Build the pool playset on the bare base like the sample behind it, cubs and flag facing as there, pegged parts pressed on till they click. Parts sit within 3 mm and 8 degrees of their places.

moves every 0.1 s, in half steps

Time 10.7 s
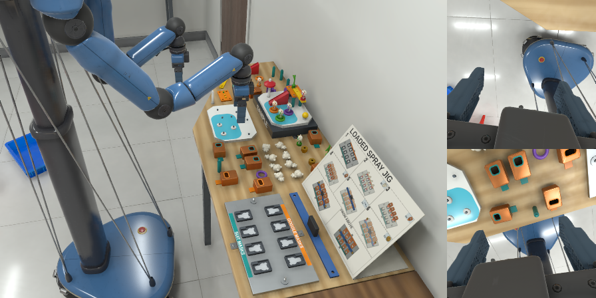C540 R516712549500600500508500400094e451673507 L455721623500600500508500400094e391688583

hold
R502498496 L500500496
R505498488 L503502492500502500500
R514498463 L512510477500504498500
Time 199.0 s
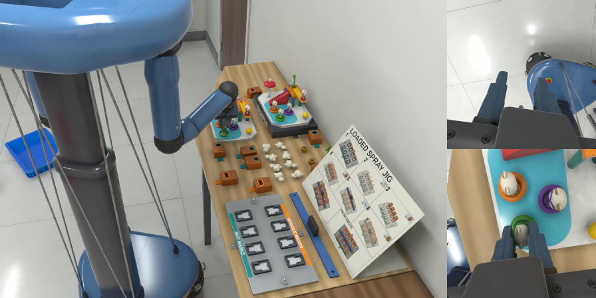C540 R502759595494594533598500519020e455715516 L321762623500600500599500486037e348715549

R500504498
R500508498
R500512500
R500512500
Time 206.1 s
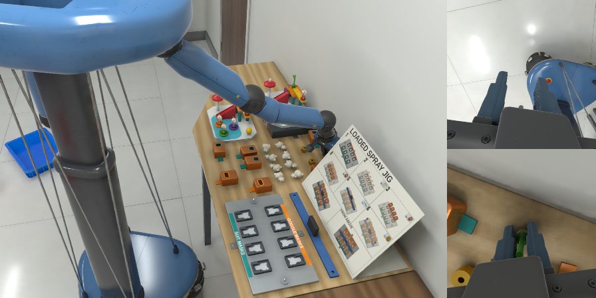C540 R610772562526594524569500428017e524685533 L321762623500600500599500486037e348715549

R500492500
R500480500
R496458504500504500500
R489436511500508500500
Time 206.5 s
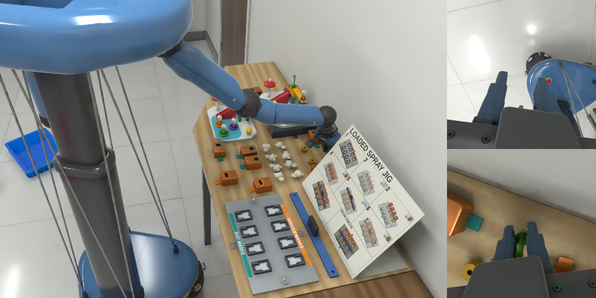C540 R610766563526594524567500426017e520689532 L321762623500600500599500486037e348715549

R473426523500520500500
R458424536500530500500
R441424548500542500500
R425422564500556500500
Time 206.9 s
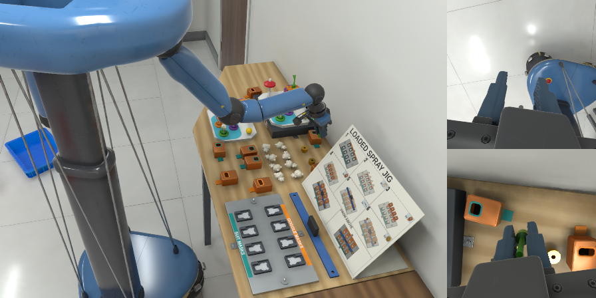C540 R602751570531593518551500414017e507699535 L321762623500600500599500486037e348715549

R414438573500564500500
R409462577500566500500
R409482577500566500500
R408494575500566502500
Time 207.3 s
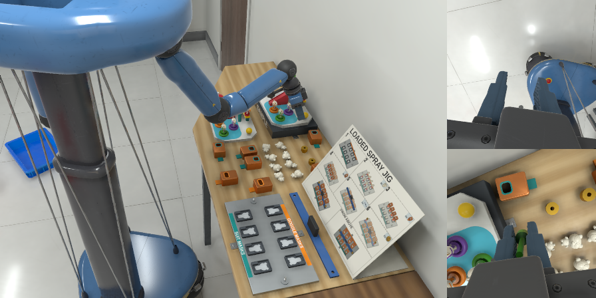C540 R579741588536593499497500400017e495703543 L321762623500600500599500486037e348715549

R408498575502566502500
R408500575502566500500
R408500575500566500500
R406500574500566500500
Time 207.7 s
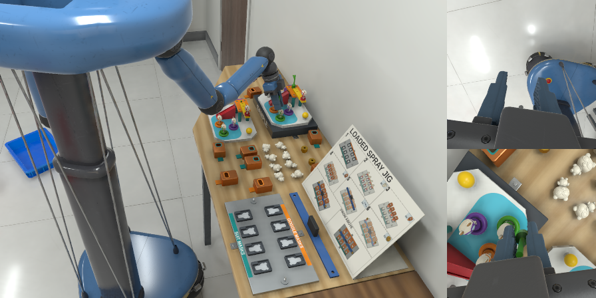C540 R559741605531593482449500414017e490702554 L321762623500600500599500486037e348715549

R406504574500566500500
R406508574500566502500
R406514574502566502500
R405524576502564500500
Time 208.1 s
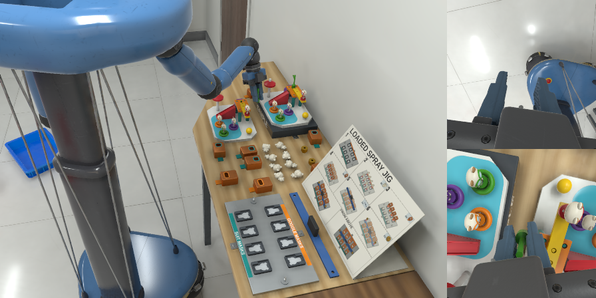C540 R538744621518593469414500449017e487695568 L321762623500600500599500486037e348715549

R414526569502558500500
R427526559502550500500
R449520541502536500500
R474510521502520500500
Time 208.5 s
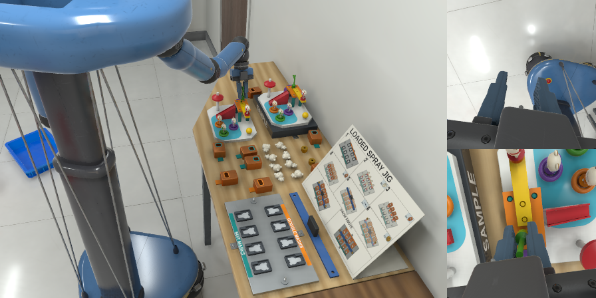C540 R523749632508593465402500479017e486685580 L321762623500600500599500486037e348715549

R489504507502510500500
R498502502
hold
hold
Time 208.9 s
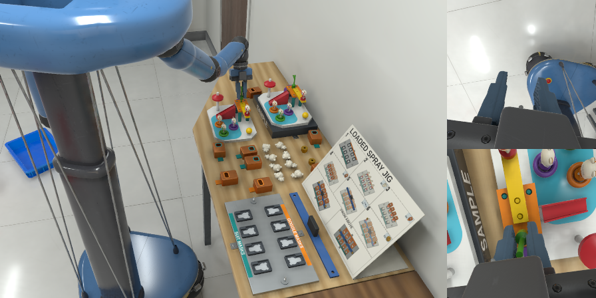C540 R523749633507593465402500481017e486684581 L321762623500600500599500486037e348715549

hold
R500504498
R500508498
R500512498
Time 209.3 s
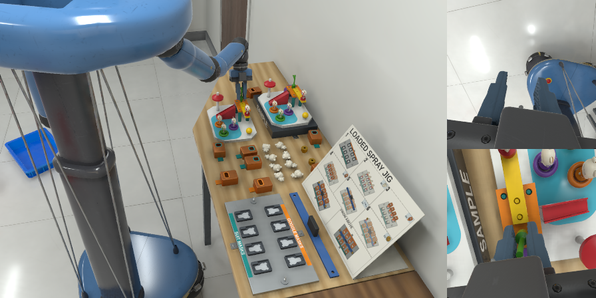C540 R523751633507593465402500481017e486684581 L321762623500600500599500486037e348715549

R500512500500498500500
R500512500
R500514500
R500514500
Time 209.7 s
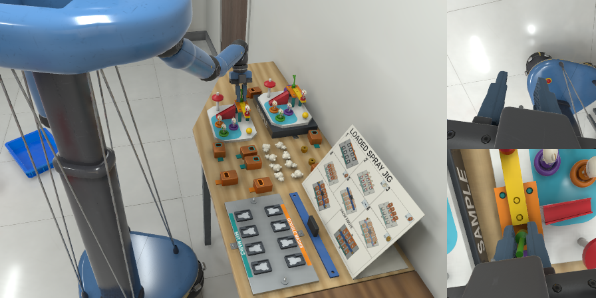C540 R523753633507593465402500480017e486683582 L321762623500600500599500486037e348715549

R500514498
R500516498
R500514498
R500508498
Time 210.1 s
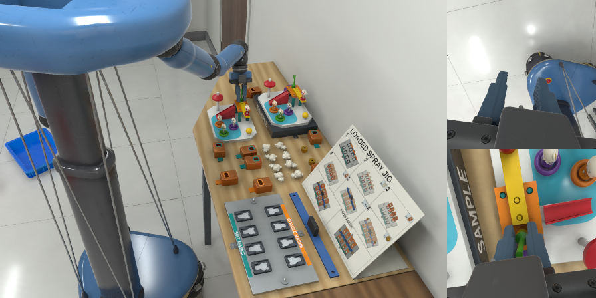C540 R523753633507593465402500480017e486682583 L320762623500600500599500486037e348715549

R500502498
hold
hold
hold
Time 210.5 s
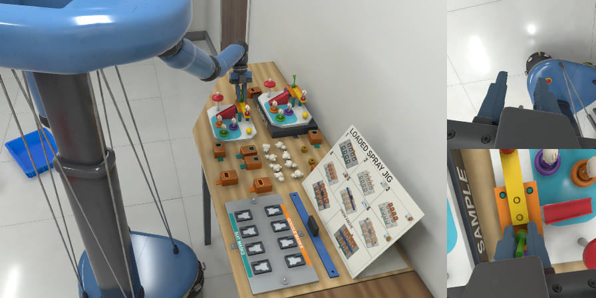C540 R523753633507593465402500480017e486683582 L321762623500600500599500486037e348715549

R500498500
hold
hold
hold
R500498500500500500511
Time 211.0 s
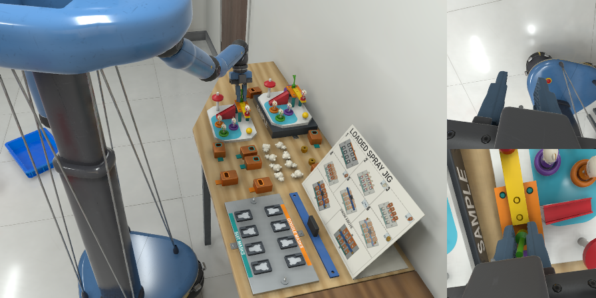C540 R523753633507593465402500480017e486683582 L321762623500600500599500486037e348715549

hold
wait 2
R500500498
hold
hold
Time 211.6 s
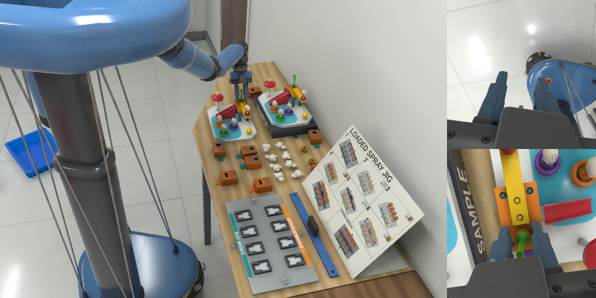C540 R523753633507593465402500480028e486683582 L321762623500600500599500486037e348715549

hold
R498494500
R498484502
R497464514
R495444530
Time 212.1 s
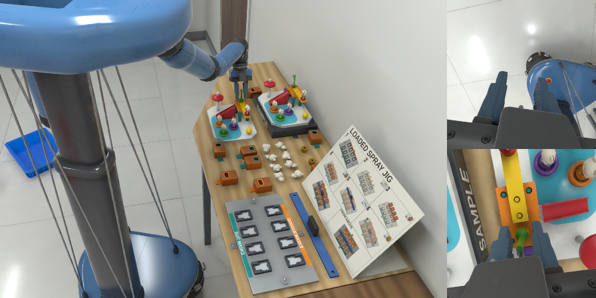C540 R523749634507593465402500480028e486683582 L321762623500600500599500486037e348715549

R491436547
R488444557
R495460544
R510476517
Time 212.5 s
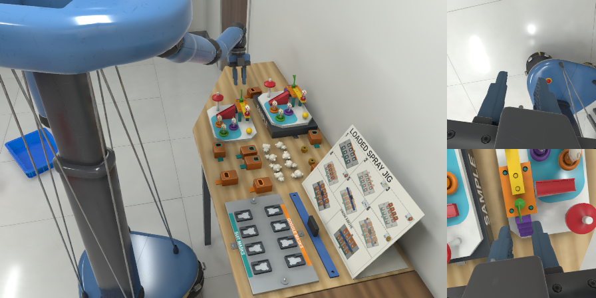C540 R521737644507593465402500480028e487670592 L321762623500600500599500486037e348715549

R538482482
R565478455500500500540
R582480428500500500540
R590488413500500500540
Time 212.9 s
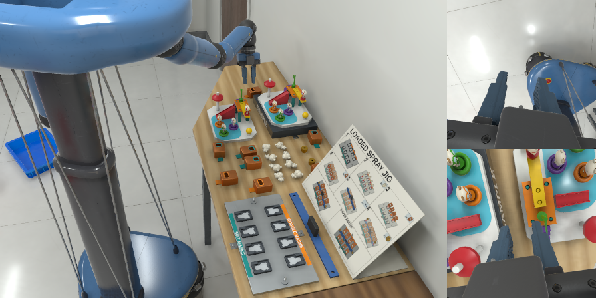C540 R533733636507593465402500480028e492675586 L321762623500600500599500486037e348715549

R585506402500500500540
R575520397500500500540
R564530390498500500538
R555534385
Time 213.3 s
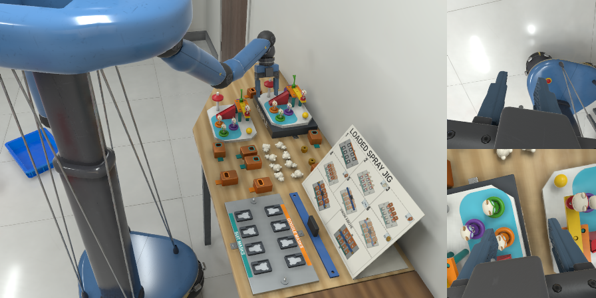C540 R550736614507593465402500481069e498687571 L321762623500600500599500486037e348715549

R545536378
R535534377
R522532390
R512528409
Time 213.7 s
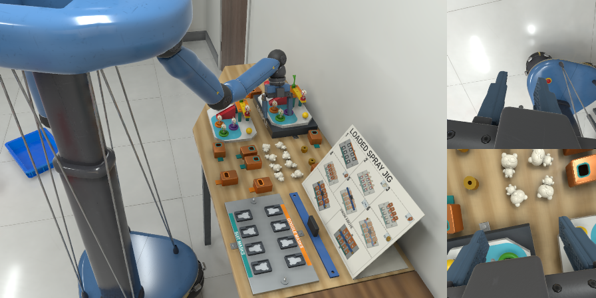C540 R559744587507593465402500481094e496699554 L321762623500600500599500486037e348715549

R506520442
R503510472
R501504490
hold
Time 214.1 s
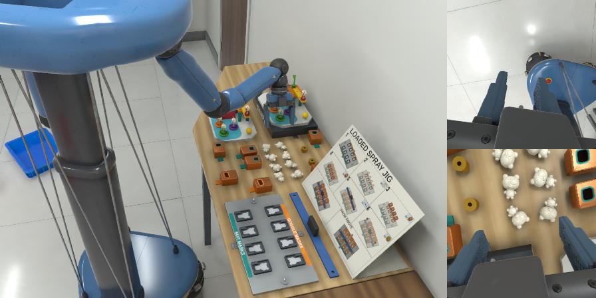C540 R559747579507593465402500480094e494702549 L321762623500600500599500486037e348715549

hold
hold
hold
hold
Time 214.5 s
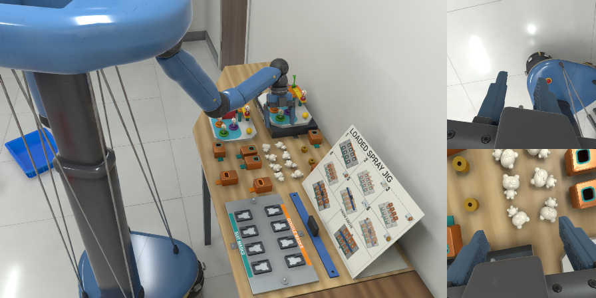C540 R560747579507593465402500481094e494702549 L321762623500600500599500486037e348715549

hold
hold
hold
hold
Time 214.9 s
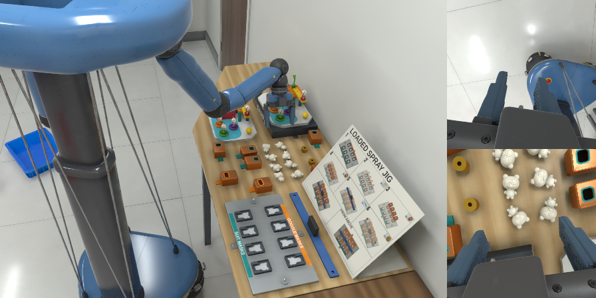C540 R559747579507593465402500481094e494702549 L321762623500600500599500486037e348715549

done
